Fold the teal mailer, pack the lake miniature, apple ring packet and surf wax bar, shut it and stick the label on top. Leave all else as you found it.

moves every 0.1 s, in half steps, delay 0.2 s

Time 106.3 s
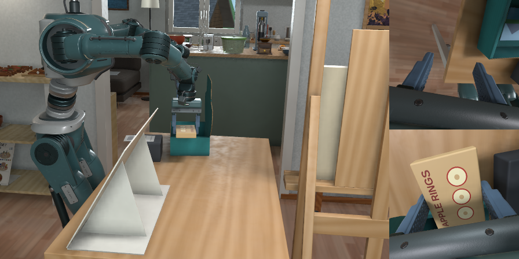C516 R497615663500600499400500494074e476530600 L486606760497597475491475404060e423530805

R503504605
R502504606
R500504605
R500504599501498499500
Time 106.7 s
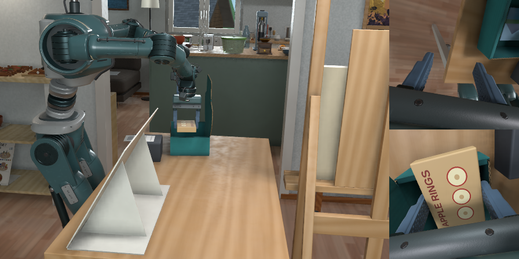C516 R497616685500600499400500494074e478534621 L486606760497597475491475404060e423530805

R500502564
hold
hold
hold
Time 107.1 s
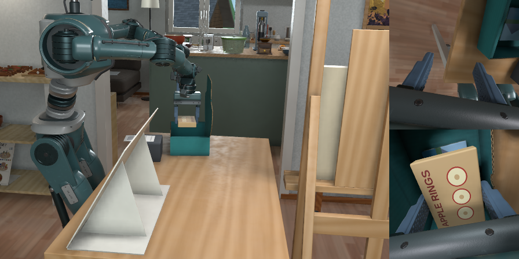C516 R497617701500600499400500493074e476537634 L486606760498597475491474404060e423530805

hold
hold
R503528500
R506554500
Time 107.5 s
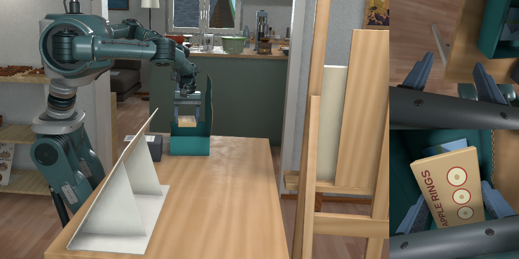C516 R497617701500600500400500493074e476537633 L486606760498597475491474404060e423530805

R503570500
R503566500
R499558501
R500546500
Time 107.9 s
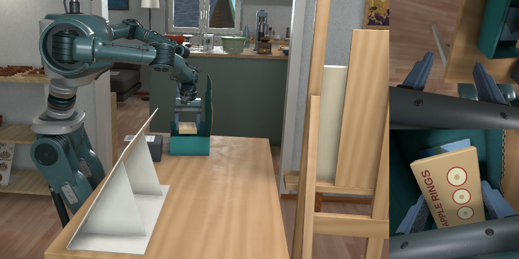C516 R498628701500600500400500493074e475545636 L486606760497597475491475404060e423530805

R500536500
R500526500500500500513
R499514499
R500504500
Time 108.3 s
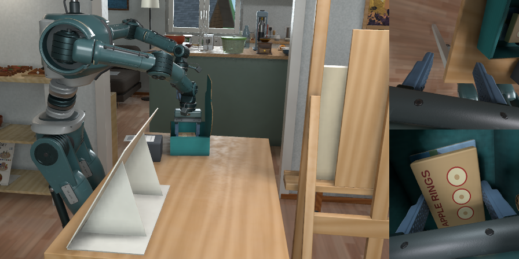C516 R498637701500600500400500493074e473551638 L486606760497597475491475404060e423530805

hold
hold
hold
R500458500
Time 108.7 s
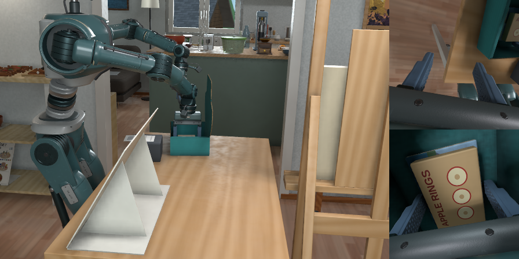C516 R498638701500600500400500493087e473551638 L486606760498597475491475404060e423530805

R500416500
R499394499
R493404493500500500492
R478432471
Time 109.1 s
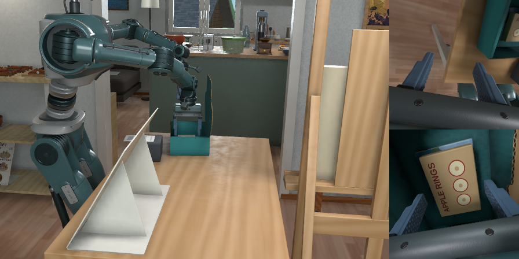C516 R498624701500600500400500493087e476542635 L486606760498597475491474404060e423530805

R462464442
R450484422e508464419 Le500498500
R447494414e503470415
R444498411e498472415
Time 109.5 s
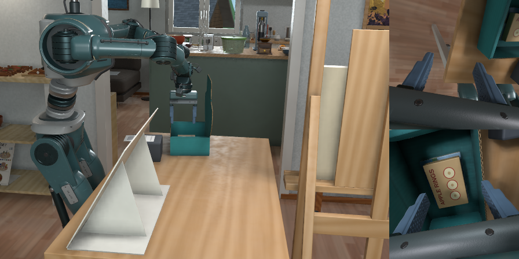C516 R491614691501600500400501493079e478533622 L486606760497597475491474404060e423530805

R444500411
R444498411
R442496412
R441498411
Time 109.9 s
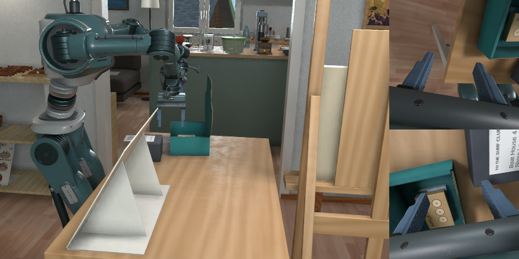C516 R480614673501600500400501493079e477528604 L486606760497597475491474404060e423530805

R445498412
R445498412
R445498412e462488420
R442498412e455490416
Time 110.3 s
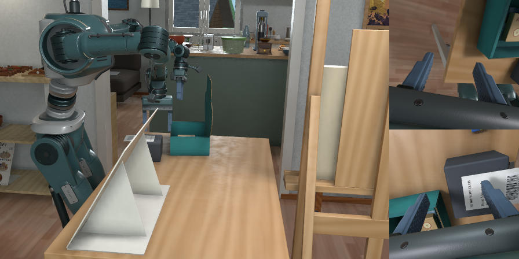C516 R468613654501600500400501493079e471525587 L486606760497597475491474404060e423530805

R445498415
R450506422500500503500e441520414
R459520436e441546425
R472546460e463562454
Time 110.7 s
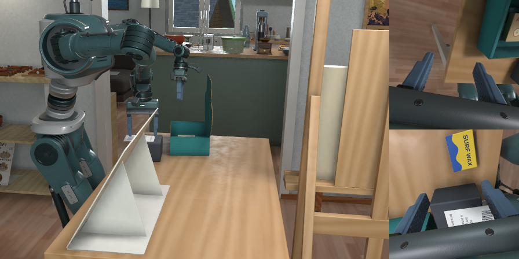C516 R457613637500600501400500493079e460526569 L486606760498597475491474404060e423530805

R487568482e484570485
R496582493e496570499
R500578497e500560508
R500550500
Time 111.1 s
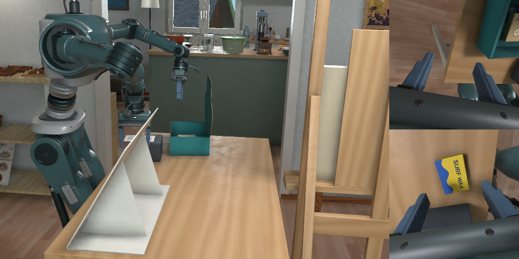C516 R453626631499600500400499493079e455539563 L486606760497597475491474404060e423530805

hold
hold
hold
hold
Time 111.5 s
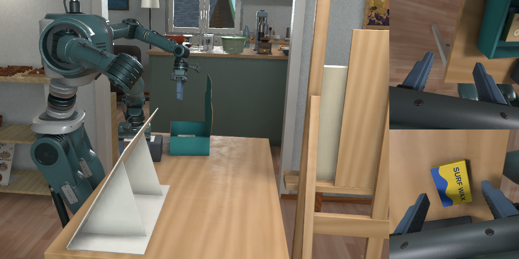C516 R453632631500600500400500493079e455544564 L486606760498597475491475404060e423530805

R501520501
R503540503499502499488
R503548503
R501540501
R500522500
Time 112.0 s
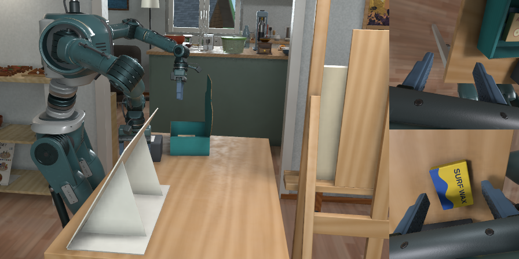C516 R453638631500600500400500494072e456548566 L486606760497597475491475404060e423530805

hold
hold
R500500500500500500485
hold
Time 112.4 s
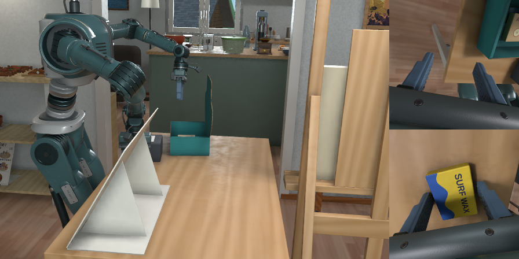C516 R453642632500600500400500494067e456550567 L486606760498597475491475404060e423530805

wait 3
R500500500500500500496
hold
hold
R500486500
R500466500
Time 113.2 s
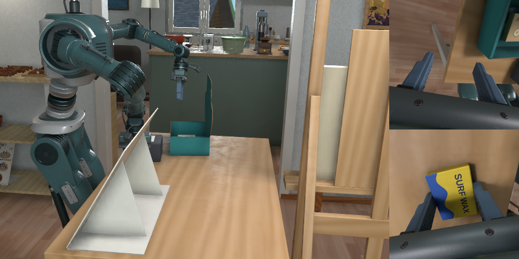C516 R453642632500600500400500494055e456550567 L486606760497597475491475404060e423530805

R503438500e498460487
R503418500
R501408501
R502410504
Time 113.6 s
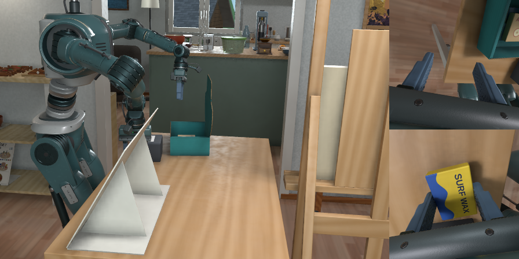C516 R454630631500600500400500494055e456543564 L486606760497597475491475404060e423530805

R509424514
R521442531
R537470557e551480554
R550492578e564492577
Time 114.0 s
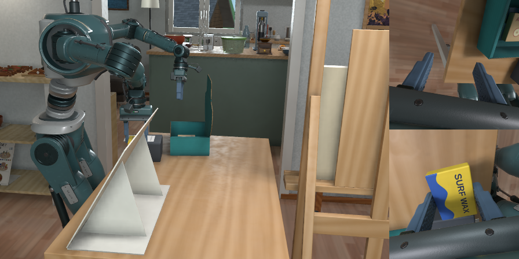C516 R455614634500600500400500494055e456535564 L486606760498597475491475404060e423530805

R556504589e565500589
R556506592
R556506592
R558506590
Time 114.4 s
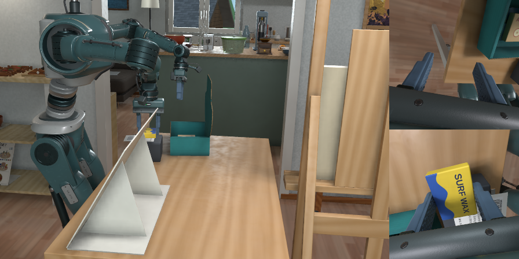C516 R465614649500600499400500494055e466534577 L486606760497597475491475404060e423530805

R558506590
R558506590
R558506590
R558506590
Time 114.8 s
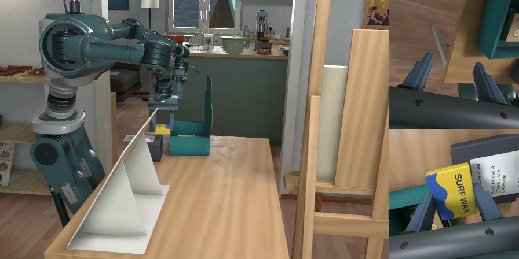C516 R478615671500600499400500494055e476537600 L486606760497597475491475404060e423530805

R559504589
R559504589
R556506589
R553506583
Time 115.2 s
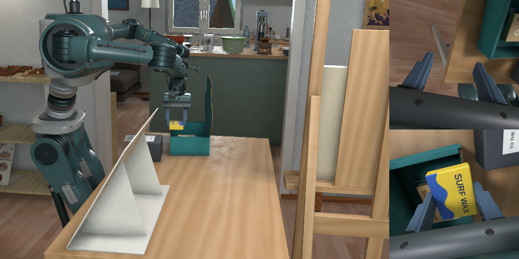C516 R490616689499600499400499494055e478541619 L486606760497597475491475404060e423530805

R535502553
R516500518
hold
hold
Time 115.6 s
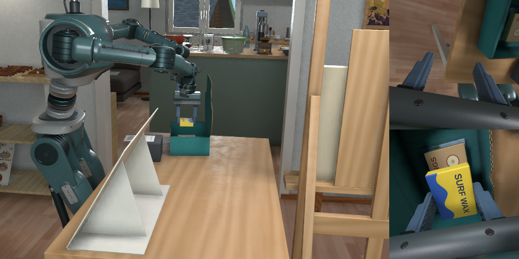C516 R497616701499600500400499494055e476543632 L486606760497597475491475404060e423530805

hold
R500500500
R500516500
R500544500
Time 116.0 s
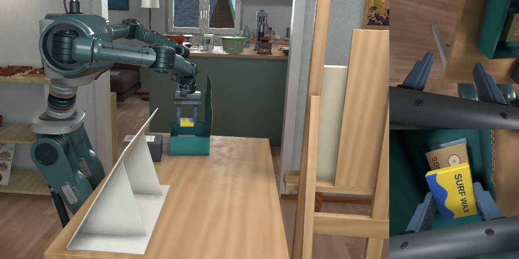C516 R497617701500600500400500494055e476543631 L486606760497597475491474404060e423530805

R500564500
R500564500
R500550500
R499536499
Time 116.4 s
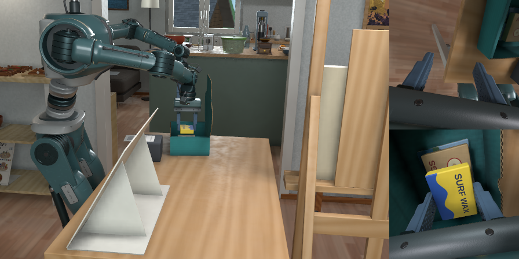C516 R497627701500600500400500494055e475549634 L486606760497597475491475404060e423530805

R500524500501500499512
hold
R500502500
hold
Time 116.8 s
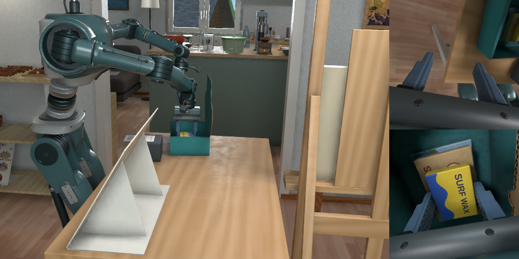C516 R497633701500600500400500494067e474552634 L486606760498597475491475404060e423530805

hold
hold
R500456500 L510476466492498500460
R500414497500500500460 L521450432486496500460
R501402482507500501460 L524436413483494500460
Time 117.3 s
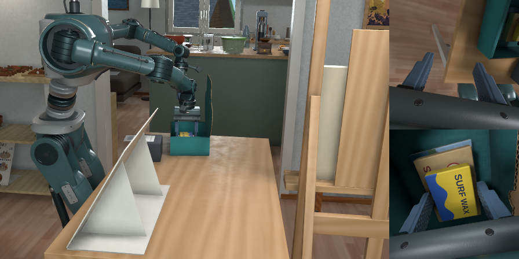C516 R497630701500600500400500494067e474551634 L487605758498596473492473404054e424529805

R498426462513500504463 L523436414482494499460
R497458434523500502500e510474385 L523438414480494501464
R492482413530500503500 L524438413480494501500
R491494398534500505500 L523440414480494501500e533478479
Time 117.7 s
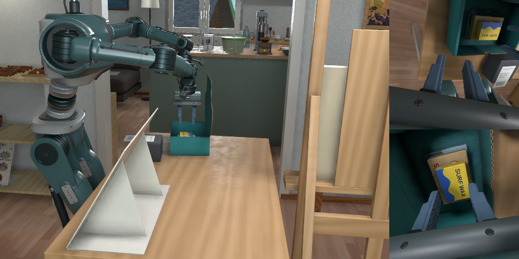C516 R497614694500600509400500494034e478542618 L492591740499592460496460408018e431527802

R493494397537500505500 L523438414482494499500
R491494398537500505500 L525438416482492499500
R493494400537502505500 L525438416480494501500
R502492405534502505500 L525438416480494501500
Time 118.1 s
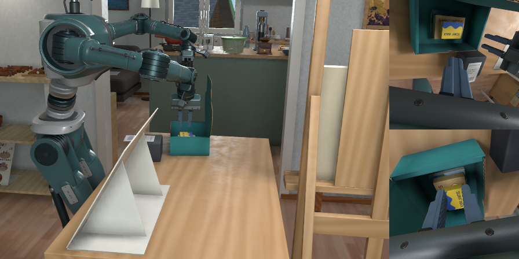C516 R495613673497594534400499494024e470544586 L497579722501586449500449414000e438523797

R513490416531500502500 L526440417483494500500
R531484435527500503500 L538448431484494499500
R548478455521500504500 L554460449486496500500e544490459
R570470481516500501500 L576478475e545494455
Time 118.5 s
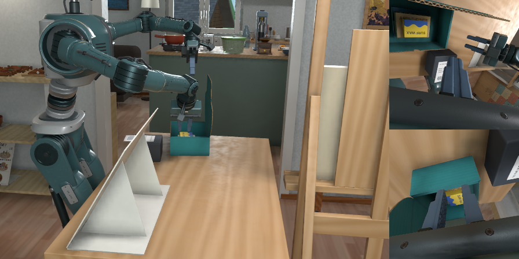C516 R498610655495583555400498494024e456548566 L503566705503579439504439421000e446520790

R588466498511500500500 L589492493e548500449
R596464509507500501500 L562500501
R594462512507500501500
R558474508
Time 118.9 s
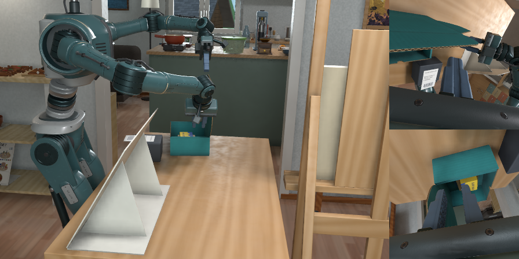C516 R515603653494578563400498494024e460549571 L518564702503577436505436423000e455520781

R521490504
R503500500
hold
L501502501
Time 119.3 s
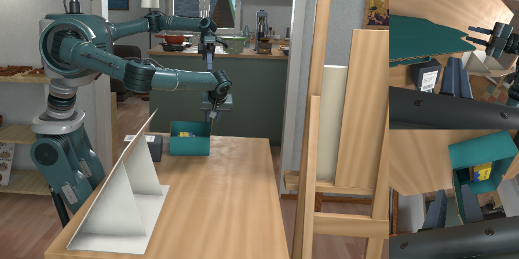C516 R522600654494577564400498493024e464549576 L518563702504577436505436423000e455520781

L500510503
R500500500 L499520501
L499526501
L499526501
L496518502
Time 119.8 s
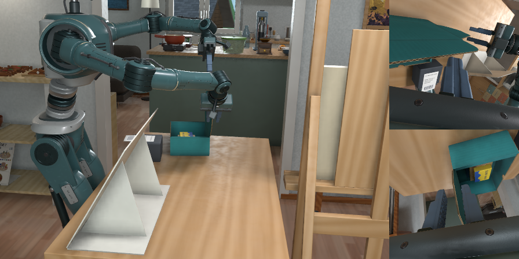C516 R522600654494577564400498494024e464549576 L518566703504577436505436423000e455522781

L492510500500498500500
L484506499
L479508499500498500500
L472512498500496500500
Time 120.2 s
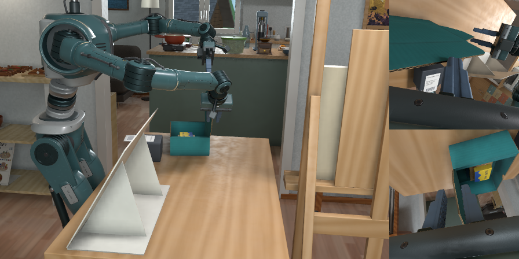C516 R522600654494577564400498494024e464549576 L517569703504577436505436424000e454523783

L469516498
L462524497501496501500
L459536497501494501500
L459552497503492503500e482506519
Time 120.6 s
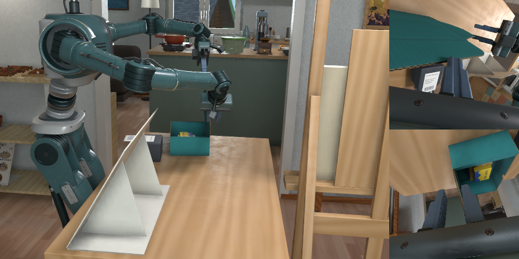C516 R522600654494577564400498494024e464549576 L512570702507576435506435424000e450523787

L463570498503492503500e486510515
L474588498503492506500e495520509
L489582497502492504500e500522503
L497568497501492501500e506518497
